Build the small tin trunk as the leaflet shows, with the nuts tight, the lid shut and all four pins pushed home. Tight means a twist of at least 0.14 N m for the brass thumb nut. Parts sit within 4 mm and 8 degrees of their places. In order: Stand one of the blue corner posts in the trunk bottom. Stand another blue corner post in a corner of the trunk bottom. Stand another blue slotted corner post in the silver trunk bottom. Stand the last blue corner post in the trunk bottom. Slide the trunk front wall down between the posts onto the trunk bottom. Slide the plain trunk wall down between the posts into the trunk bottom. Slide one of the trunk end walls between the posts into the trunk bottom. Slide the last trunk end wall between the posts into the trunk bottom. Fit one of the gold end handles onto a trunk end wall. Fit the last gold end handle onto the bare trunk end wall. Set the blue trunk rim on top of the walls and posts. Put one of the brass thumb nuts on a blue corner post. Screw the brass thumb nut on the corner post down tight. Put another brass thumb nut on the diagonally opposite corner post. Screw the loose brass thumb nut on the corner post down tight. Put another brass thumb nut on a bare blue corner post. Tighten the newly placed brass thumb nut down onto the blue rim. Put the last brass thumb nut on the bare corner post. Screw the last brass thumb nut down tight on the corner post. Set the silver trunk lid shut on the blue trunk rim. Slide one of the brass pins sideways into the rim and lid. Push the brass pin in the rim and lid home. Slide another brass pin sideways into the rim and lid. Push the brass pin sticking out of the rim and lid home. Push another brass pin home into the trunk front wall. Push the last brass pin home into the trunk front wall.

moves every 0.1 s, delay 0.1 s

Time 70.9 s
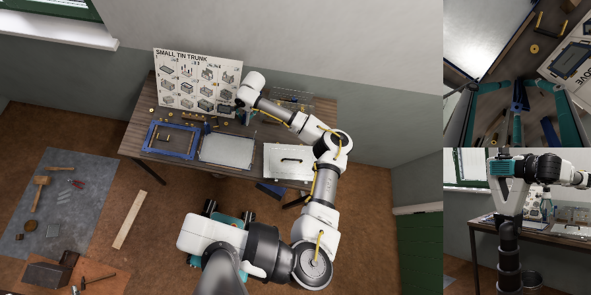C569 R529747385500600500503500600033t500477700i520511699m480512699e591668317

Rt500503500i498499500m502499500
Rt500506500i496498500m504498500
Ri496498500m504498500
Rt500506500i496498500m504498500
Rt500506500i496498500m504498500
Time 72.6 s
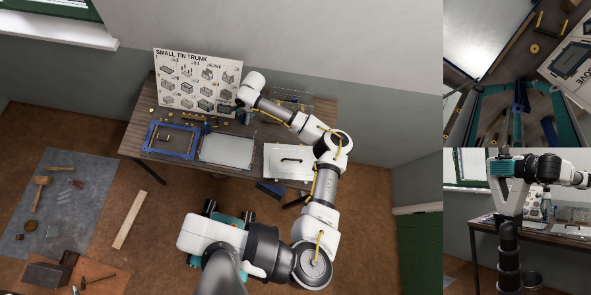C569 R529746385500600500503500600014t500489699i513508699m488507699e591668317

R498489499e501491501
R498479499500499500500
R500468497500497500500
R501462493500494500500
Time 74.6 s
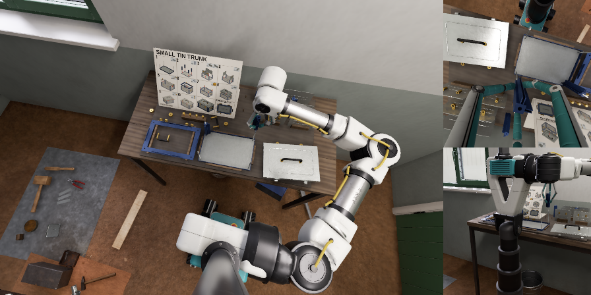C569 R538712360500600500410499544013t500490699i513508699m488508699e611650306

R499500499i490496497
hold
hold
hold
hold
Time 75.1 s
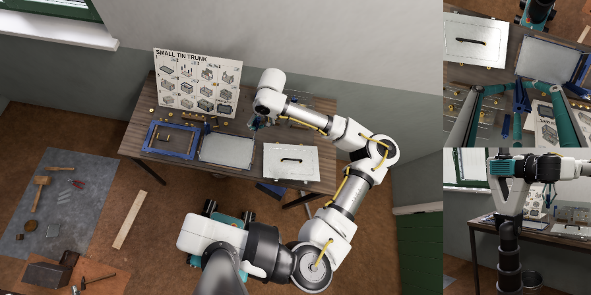C569 R538713360500600500410499544014t500489699i513508699m488508699e611651305

R499499499500498500500
R501501498500494501500
R502502497501492501500
R501502498
R499501499
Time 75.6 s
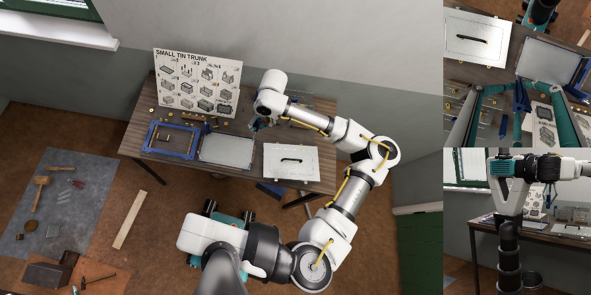C569 R539714360499600501408498538014t500489699i513508699m488508699e612652305

R498501499
R498502499
R499502499
R499502499
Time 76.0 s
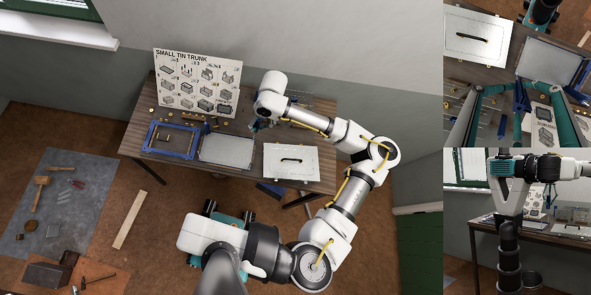C569 R539715360498600501407498537014t500489699i513508699m488508699e613653304

R499503500
R498504499
R498506499
R498506499
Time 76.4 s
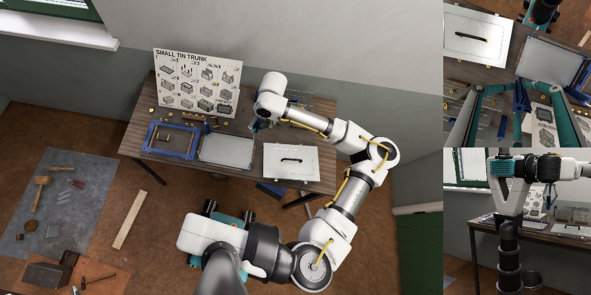C569 R539716360498600501407498537014t500489699i513508699m488508699e613653304

R499506499
R499506499
R499506499
R499506499500500500500
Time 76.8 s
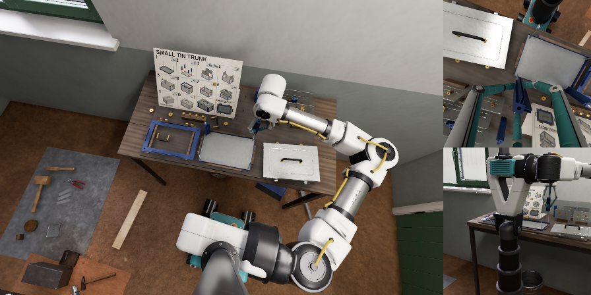C569 R539719359498600501407498537014t500489699i513508699m488508699e613655304

R499505500
R499504499
hold
hold
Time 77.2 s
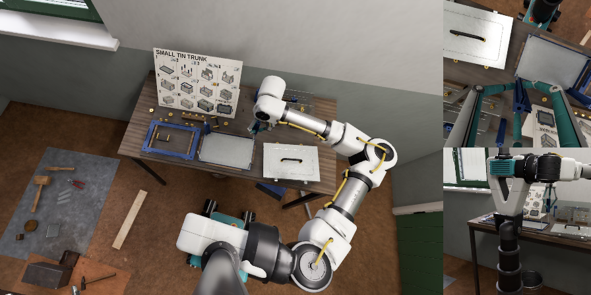C569 R539721360498600501407498537014t500489699i513508699m488508699e613656304

hold
R498507500e501502499
R498517500e502506498
R499530499t500504499i489495496m510497497
R499536499
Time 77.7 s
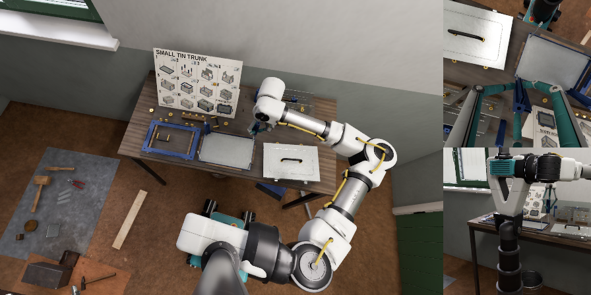C569 R539724360498600501407498537014t500489699i513508699m488508699e613657304

R499538499
R499535499
R499528499
R499521499
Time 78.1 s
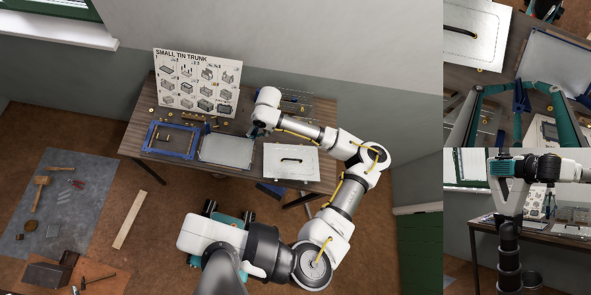C569 R539736359498600500407498537014t500489699i513508699m488508699e613663303

R499511499
hold
R498500500
hold
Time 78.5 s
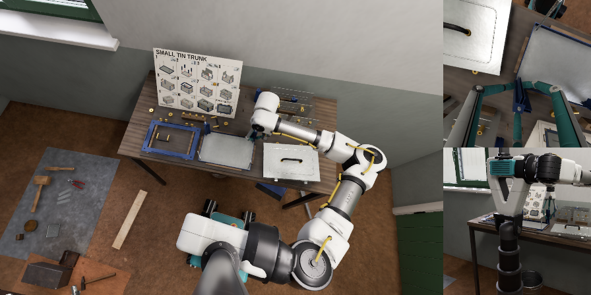C569 R539742359498600501407498537014t500489699i513508699m488508699e612666303

hold
R498500499
R498501499501501500500
R498503499
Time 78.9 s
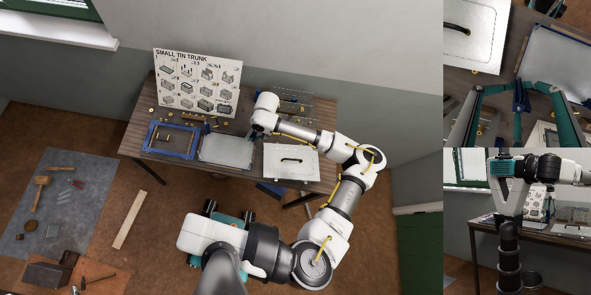C569 R539742360498600501407498537014t500489699i513508699m488508699e612667303

R499505499
R499506499
R499506499
hold
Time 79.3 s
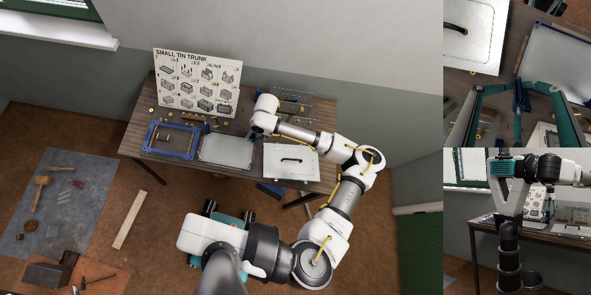C569 R539744360498600502408498538014t500489699i513508699m488508699e612668302

Ri489496496m509496497
hold
hold
hold
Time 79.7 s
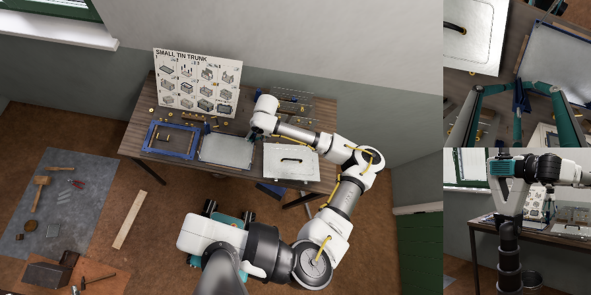C569 R539745359498600502408498538014t500489699i513508699m488508699e612668302

hold
R499499500
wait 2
R498499499
hold
Rt500503499i492497497m508497497
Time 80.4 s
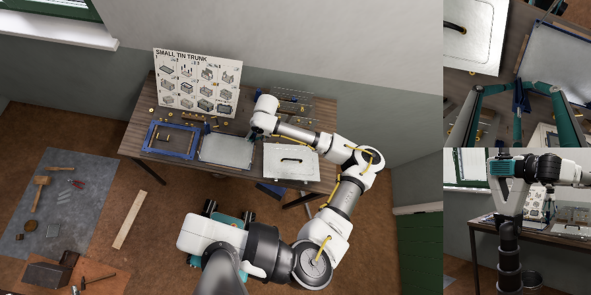C569 R539745360498600502408498538014t500489699i513508699m488508699e612668302

Rt500501500i497499499m503499499
Rt500499500i501500500m499500500
Rt500499500i501501500m499501500
Rt500498500i501501500m498501500
Rt500498500i502501500m498502500
Rt500493500i505503500m495503500
Rt500491500i505503500m495503500
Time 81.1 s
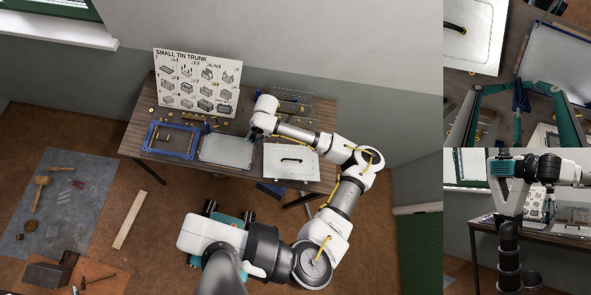C569 R539745360498600502408498538019t500487700i515509699m485509699e612668302

Ri503501500m497501500
Ri501500500
hold
hold
R499489499
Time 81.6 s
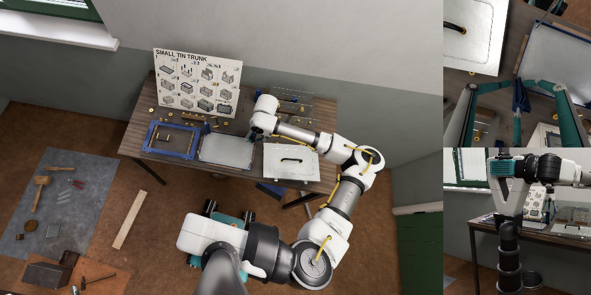C569 R539745360498600502408498538032t500478700i519511699m481511699e612668302

R499477499
R499462500
R499454500e503474502
R499449500
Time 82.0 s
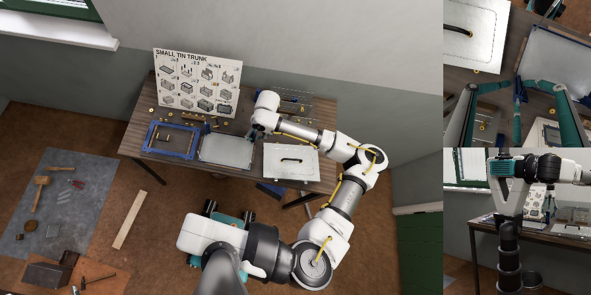C569 R539737360498600502408498538032t500478700i519511699m481511699e613665303

R499449502499501500500
R500456511500505500500
R501465523500511500500
R503478538501520499500
